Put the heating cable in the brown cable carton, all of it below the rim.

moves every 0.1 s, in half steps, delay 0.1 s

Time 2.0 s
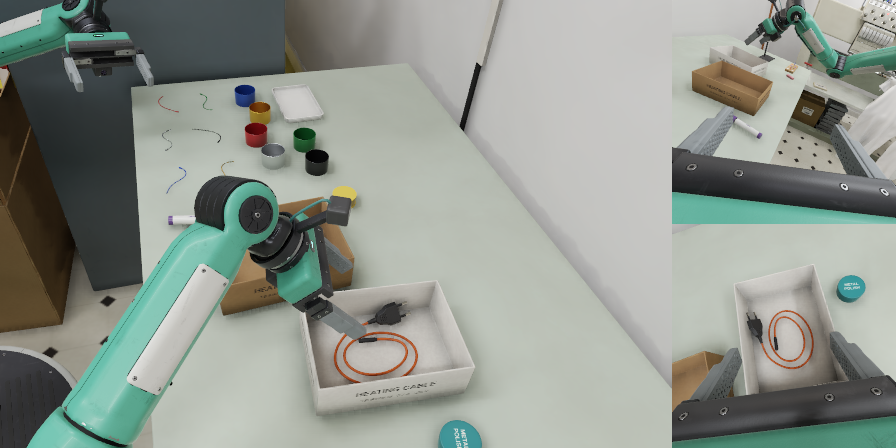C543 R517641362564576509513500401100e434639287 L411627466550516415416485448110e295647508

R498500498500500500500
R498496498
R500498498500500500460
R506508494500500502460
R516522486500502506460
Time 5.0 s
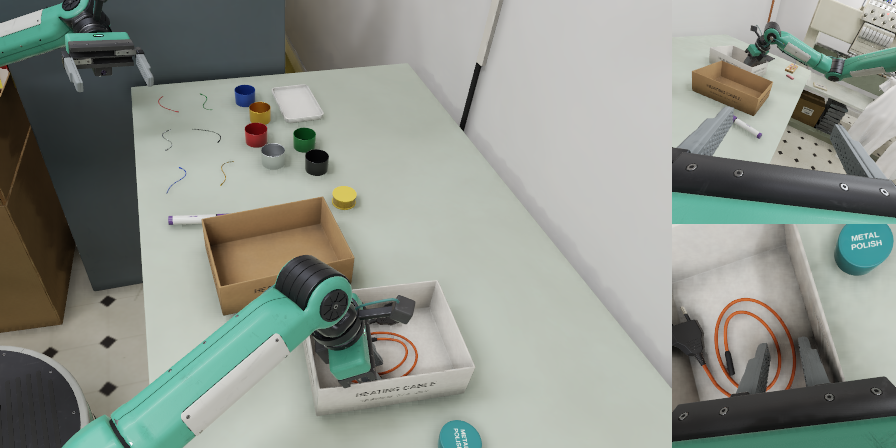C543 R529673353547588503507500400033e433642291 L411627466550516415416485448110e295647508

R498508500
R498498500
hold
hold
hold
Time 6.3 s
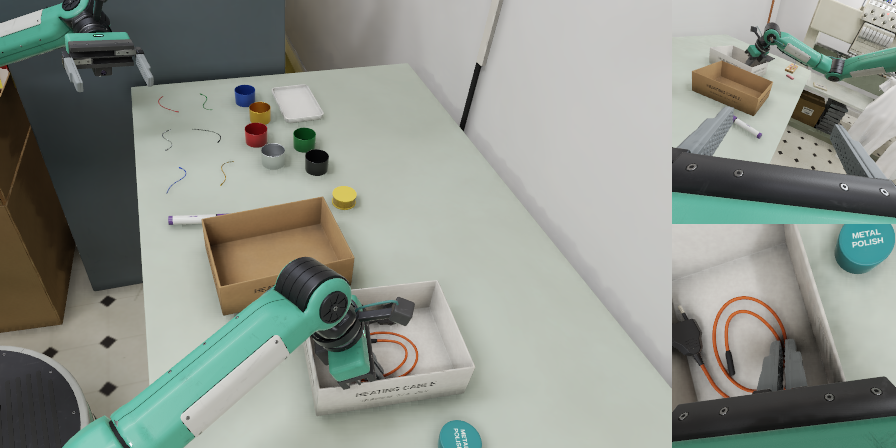C543 R529673353547588503507500400004e433642291 L411627466550516415416485448110e295647508

hold
R500488502
R502476504
R506458514
R512440524
R520422536500500498500
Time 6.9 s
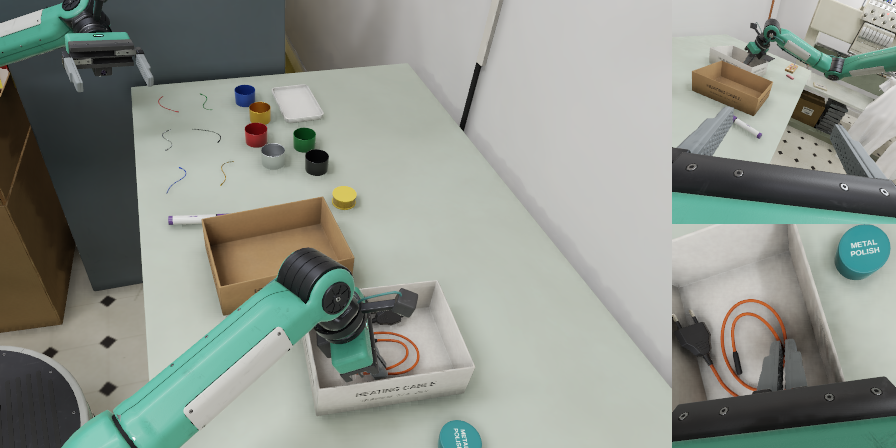C543 R530667356547588504507500400004e436639294 L411627466550516415416485448110e295647508

R526410544500500496500e544448538
R528408550500498494500e544442540
R528406548500498494500
R526406552500498494500e536444548
R526404550502498492500e536436542
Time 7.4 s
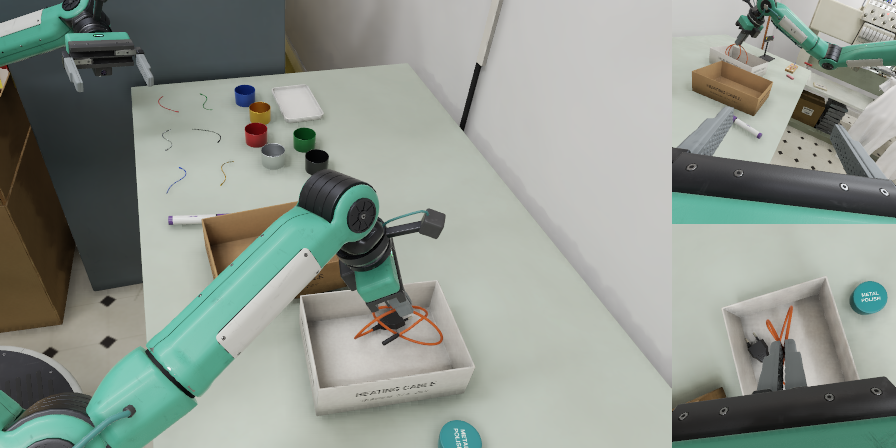C543 R538643369550587504508500400004e447624306 L411627466549516415416485448110e295647508

R524402542502498490500e528440538
R520400532502496488500e522448534
R510398522502496488500e518454526
R504396512502498490500
R498398506500498490500e516442504
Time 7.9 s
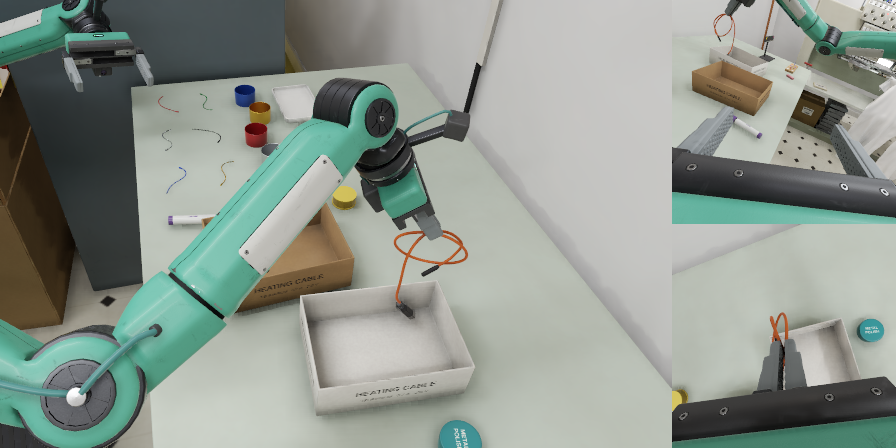C543 R543615378558581507511500401004e453610313 L411627466550516415416485448110e295647508

R492404506500496490500e516442502
R486416512502496492500e510458508
R478434522502498494500
R470456530500498494500
R462476536e504480508
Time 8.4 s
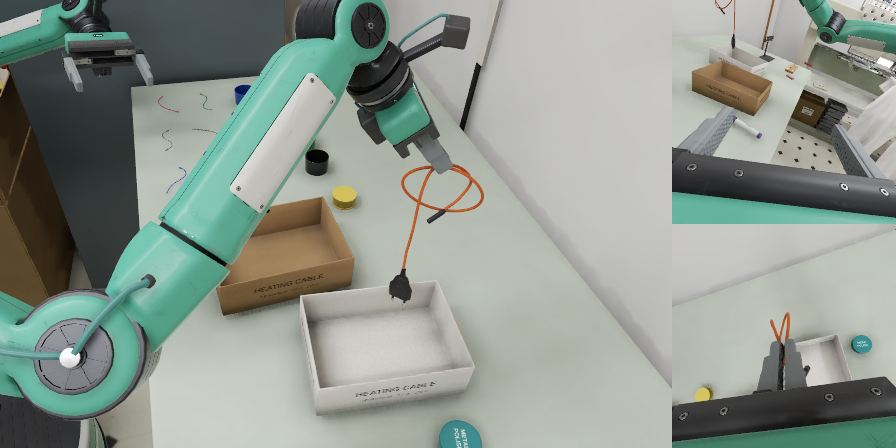C543 R539593382564577509514500401004e456599314 L410627466550516415416485448110e295646508

R454488544e504482514
R448494552e502490522
R441498563e502486524
R435498569e502482528
R431498569e502476528
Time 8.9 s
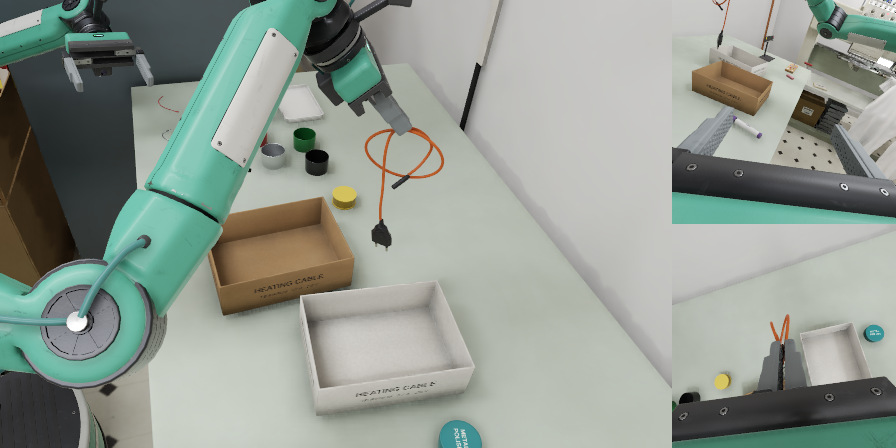C543 R525591397564576509514500401004e457595318 L411627466549516415416485448110e295646508

R433498567e502476536
R437498565e502470538
R445498557e500476536
R452500546e498488534
R460502538e498486526
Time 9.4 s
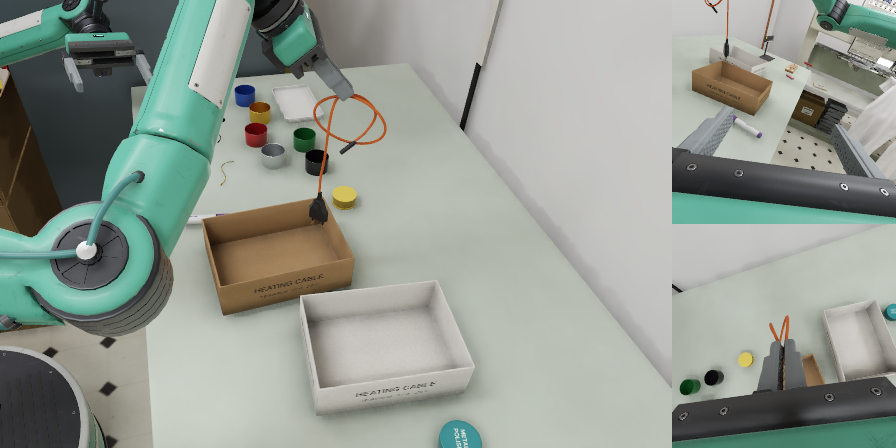C543 R508591415564576509514499401004e457588327 L410627466549516415416485448110e295646508

R468510530e500480520
R474514522 Le504502500
R484512514
R490506508
R494506502
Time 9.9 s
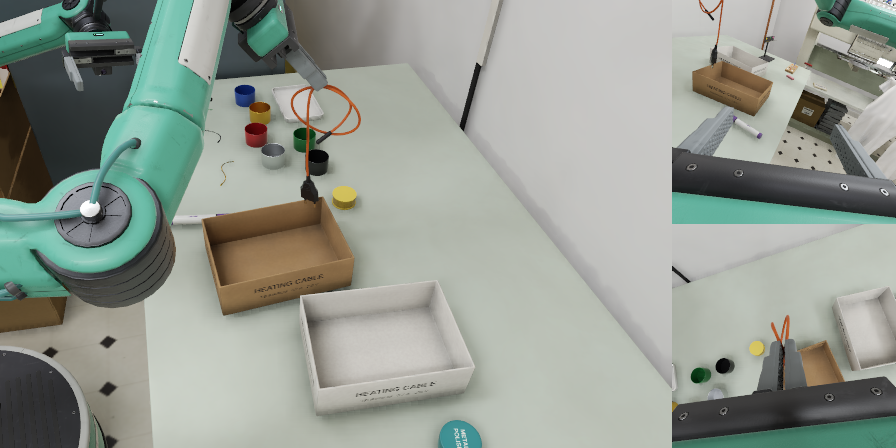C543 R502595422564576509514500401004e457586330 L410627466550516415416485448110e295646508

hold
hold
hold
hold
R500498494
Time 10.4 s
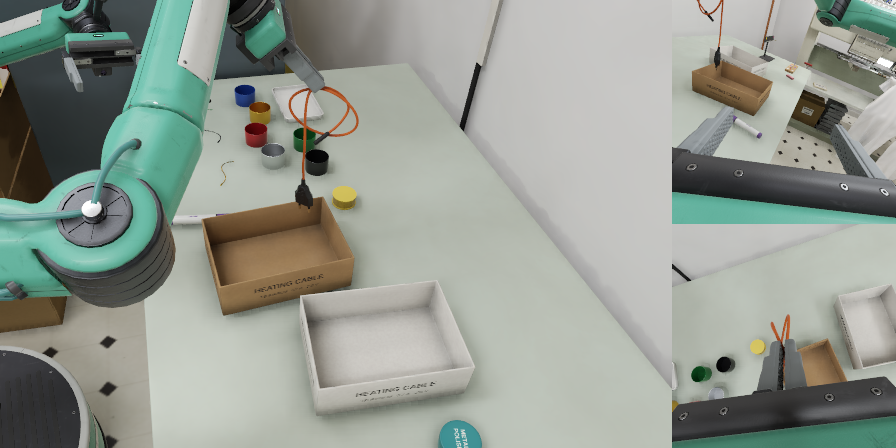C543 R501595423564576509514500401004e457586331 L410627466550516415416485448110e295646508

hold
hold
hold
hold
hold
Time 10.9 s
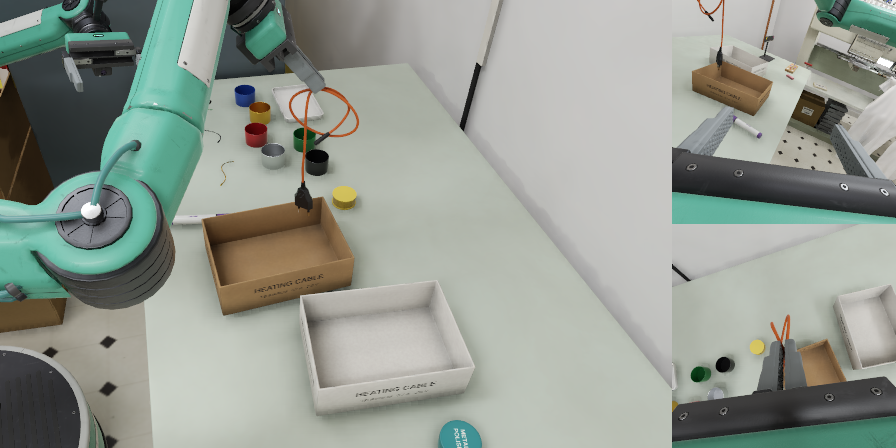C543 R502595422564576509514500401004e457586330 L410627466550516415416485448110e295646508

hold
R496516498
R492538500
R490556500
R490568502
